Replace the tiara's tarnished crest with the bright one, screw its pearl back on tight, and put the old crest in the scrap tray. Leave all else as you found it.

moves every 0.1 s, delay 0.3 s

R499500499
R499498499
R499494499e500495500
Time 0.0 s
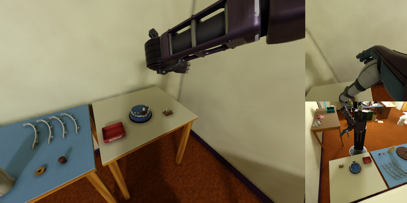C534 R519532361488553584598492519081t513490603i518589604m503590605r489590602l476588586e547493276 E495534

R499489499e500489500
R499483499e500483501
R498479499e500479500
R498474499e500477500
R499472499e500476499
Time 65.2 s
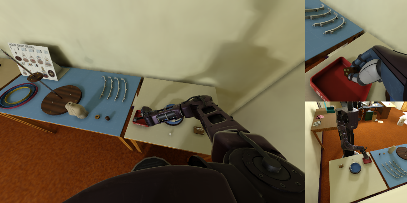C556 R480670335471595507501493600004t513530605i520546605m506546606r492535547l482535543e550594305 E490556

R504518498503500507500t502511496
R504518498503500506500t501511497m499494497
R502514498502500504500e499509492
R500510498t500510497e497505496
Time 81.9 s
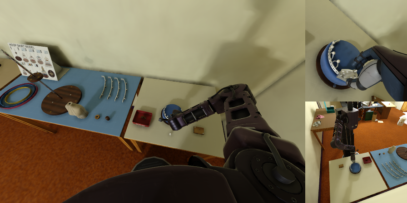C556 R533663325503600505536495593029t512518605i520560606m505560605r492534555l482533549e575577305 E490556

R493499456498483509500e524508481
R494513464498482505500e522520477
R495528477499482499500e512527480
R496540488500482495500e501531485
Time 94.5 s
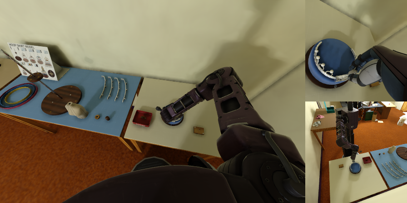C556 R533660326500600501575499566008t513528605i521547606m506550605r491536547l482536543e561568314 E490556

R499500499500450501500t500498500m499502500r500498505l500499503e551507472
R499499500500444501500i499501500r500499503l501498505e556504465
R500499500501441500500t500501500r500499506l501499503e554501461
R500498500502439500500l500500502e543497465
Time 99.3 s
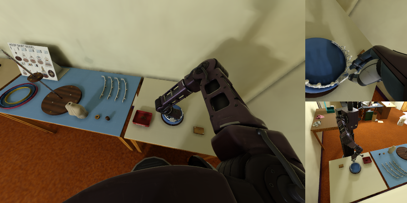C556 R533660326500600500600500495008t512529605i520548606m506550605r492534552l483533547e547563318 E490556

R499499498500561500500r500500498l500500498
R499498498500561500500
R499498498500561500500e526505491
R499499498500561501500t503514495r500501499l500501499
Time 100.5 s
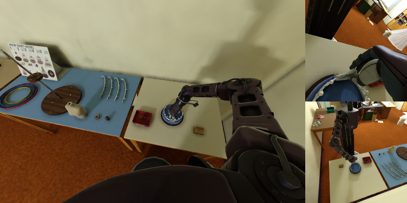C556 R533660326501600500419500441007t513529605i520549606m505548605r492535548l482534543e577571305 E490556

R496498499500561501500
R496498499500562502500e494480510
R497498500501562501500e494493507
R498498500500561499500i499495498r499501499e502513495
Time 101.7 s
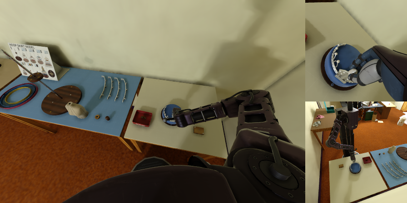C556 R533660325500600500521500598008t513529605i520549606m505549605r491536547l482535542e585577297 E490556

R499498501501529499500t503512496i497491497m500493497e451472536
R499498501501532499500e456480526
R499498501500525499500e470488515
hold
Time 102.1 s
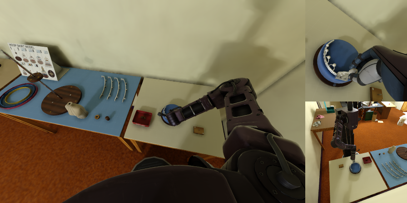C556 R533660325499600500555501584007t513530604i521549606m505550605r491536547l482535542e573573307 E490556

R499499500500503500500
Rt502514495
hold
Rt501509497i499495498m500497498
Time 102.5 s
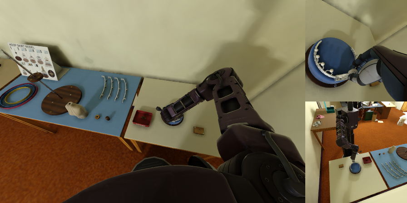C556 R534660325500600500576500565007t513529605i520549606m505549605r491536547l482535542e561568314 E490556

R499499500500499500500t500502500i500499500m500499500
R499499500500495500500t500498500i500502500m500502500
R499499499500488500500t500496500i500504500m500504500
R499499499500479500500t500495500i500507500m500506500r500499501l500500501e515499495
R499500499500467500500i500505500m500506500l500499503e529505487
R499500499500457500500m500503500r500498505l501498505e544507478
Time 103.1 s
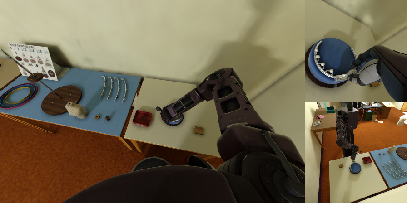C556 R533660326500600500575500566009t513528605i520549606m505549605r491536547l482535542e561568314 E490556

R500500498500448500500t500500499r500499504l501499503e552506470
R500499498500443500500e554503464
R499499499500441500500r501499503l500500501e550500462
R500499500501441500500
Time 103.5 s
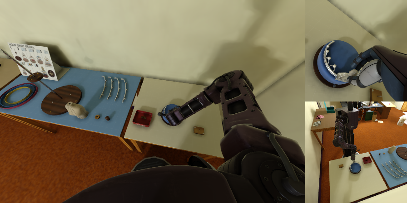C556 R533660326500600500542500591020t513523605i520556606m505556605r491535548l481534545e571569310 E490556

R500499500501441501500r500499503l500500501
R499499500500440501500l500500501
R499499499500440501500r500501502l501500503
R499499499500441500500l500500501
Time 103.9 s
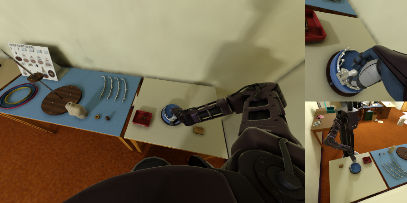C556 R533660326501600499477501597020t513524604i520556606m505556605r492534552l482533547e588569298 E490556

R500500499500441500500l500500501
R499499500500441500500l500500501e483504514
R499499500499441500500e484515510
R500500499499441499500
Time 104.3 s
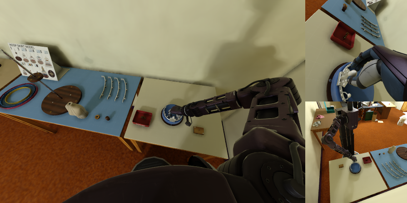C556 R533660326500600501410500543020t513524604i520556606m505556605r492534555l482533549e589563298 E490556

R501500498499442499500
R499499499500441499500
R498499499500441499500
R498499499500441499500
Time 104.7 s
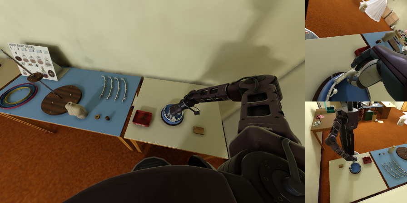C556 R533660326500600501406500466020t513523604i520556606m505556605r492534556l482533550e582566303 E490556

R499499498499441499500
R499499498499442499500
R498499498500442500500
R498499498500442500500
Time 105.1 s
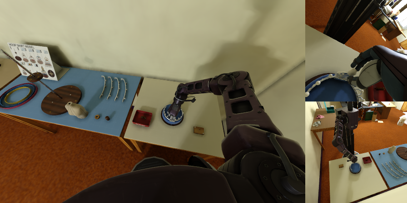C556 R533660326500600501458501409020t513523604i520556606m505556605r492534556l482533550e567569311 E490556

R499499499500440500500
R499500499500441499500
R499500499501441499500
R499500498501441499500e479484506
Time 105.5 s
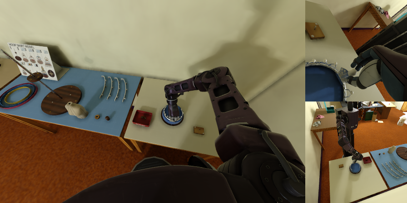C556 R533660326499600500534500406020t513523604i520556606m505556605r492534556l482533550e555568316 E490556

R500499499500442500500
R499499499500444500500e490487503
R499499499500452500500e503497500
R499499499500465500500
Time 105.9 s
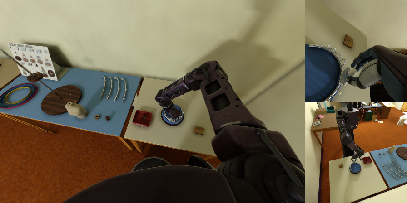C556 R533660326500600500591500458020t513523604i520556606m505556605r492534556l482533550e547563318 E490556

R499500499501482500500e507502499
R499500499501493500500
hold
hold
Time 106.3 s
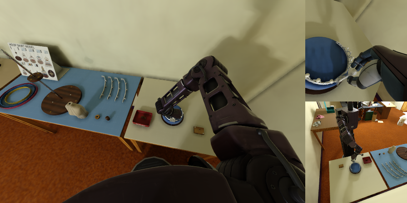C556 R533660326500600500598500522020t513523604i520556606m505556605r492534556l482533550e546560319 E490556

hold
hold
hold
R500499499
hold
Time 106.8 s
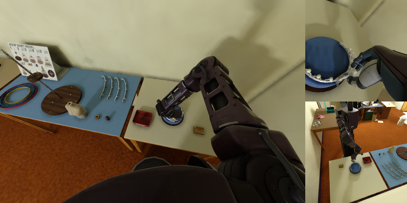C556 R533660326500600500596500528020t513523604i520556606m505556605r492534556l482533550e546561319 E490556

R500499499
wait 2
Rt500504500i500494499m500495500
hold
Ri500494499
Rt500503500i500496500m500495500
Rt500499500i500501500m500495500
Rm500495500
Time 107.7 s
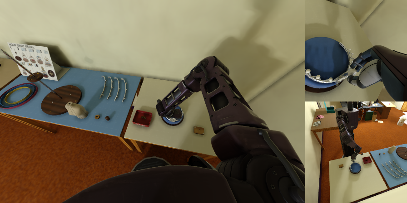C556 R534660325500600500596500528014t513526604i520552605m505552605r492534556l482533550e547561319 E490556

Rt500503499i499498499m500499499
Rt501508498i499495499m500497498r500500498l500500498
R499500499500505500500t500507498i500496499m500498498
R499500499500518499500r500500497
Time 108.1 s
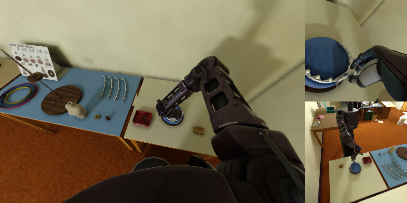C556 R534660325500600500596500528011t513526604i520550605m505549606r492534556l482533550e547561319 E490556

R499500499500533499500t500507498i499496499m499496498l501500498
R499500500500548500500t501508498r499500498
R500499499500557500500t502509498i499495499r499500498l501501498
R500499499500560500500t502510497m500495498r500500498l500500498
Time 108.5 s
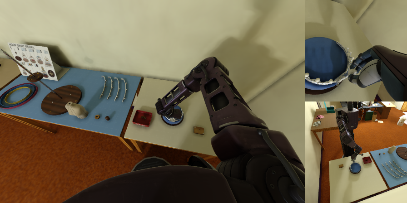C556 R534660325500600500598500519009t512528604i520549605m506549605r492534554l482533548e547561319 E490556

R500500499500561500500t503512497i499494498r500500498
R499500499500561501500t503512496r500500498l500500498
R500500499500562501500t503513496i499493498m500495498r500500498
R500500499500562500500r500501498l500501498e524507491
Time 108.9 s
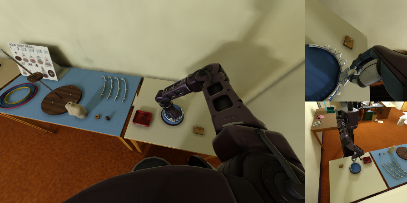C556 R534660325500600500582500443008t512528604i520549605m505548605r492534551l482534546e550566317 E490556

R500500499500561500500
R500500499500561500500
R500500498501561500500
R500500498501561500500i498493497r500501499l500501499
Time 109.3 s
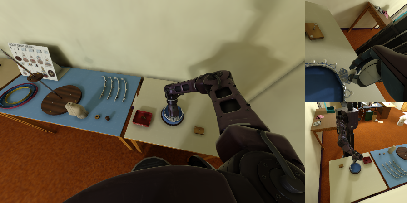C556 R533660325500600500513500401008t512528604i520548605m505548605r492534548l482534544e558571314 E490556

R500500498500561500500
R500500498500562500500
R500500498500562500500
R500500498501561500500e533488477
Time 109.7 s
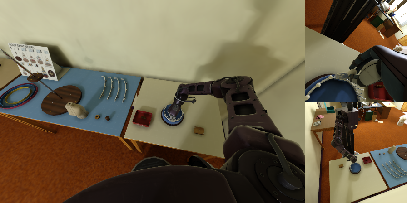C556 R533660326500600500437500423007t512528604i520548605m505548605r492535548l482535543e572571308 E490556

R499500498501562500500
R498500498501561501500
R497499498501561502500e495477510
R497499499501560501500e493488509
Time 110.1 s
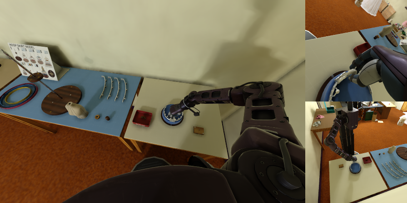C556 R533660326501600500401501484008t512528604i520549605m505548605r492536547l482535543e586569299 E490556

R499499499500560499500t504514496m500497499e499507499
R499500498500559499500e506526488
R499500498500560499500e505538484
R499500498500561499500
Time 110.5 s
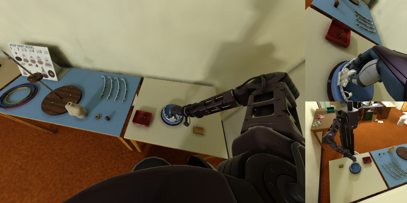C556 R533660326499600500428499569008t512527604i520548605m505547604r492536547l482535543e587561300 E490556

R499500498500558499500
R498500498500545500500e479521509
R497500498500533500500e480511512
R497501498500527500500e469491527
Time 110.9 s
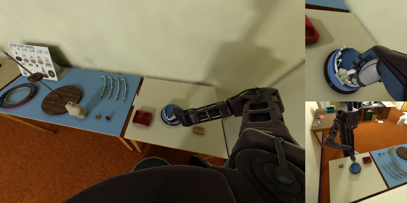C556 R533660326500600500500500600008t513528604i520549605m505548605r492536547l482535543e587573297 E490556

R497500499500525500500e457477537
R498500500500528499500t502511496i498490497m500495498e451470539
R499500500500531499500e453477530
R499499500500527499500e465485519
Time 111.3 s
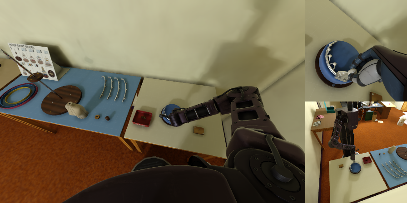C556 R533660325499600500545500589007t513529604i520550605m505549605r492536547l482535543e579577302 E490556

R499499500500515500500
R499500499500505500500
R499500499
hold
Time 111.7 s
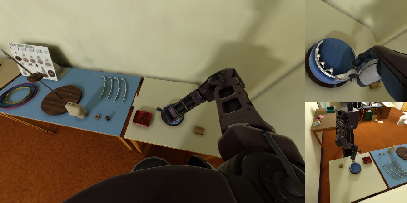C556 R534660325500600501572500569008t513528604i520548605m506548605r492536547l482535543e563568314 E490556

hold
Rt503513496i498492497m500497499
R498500499
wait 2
R498500499499499500500t502507498i499496498m500498499
R498500499499497500500t500499500i500499500m500499500
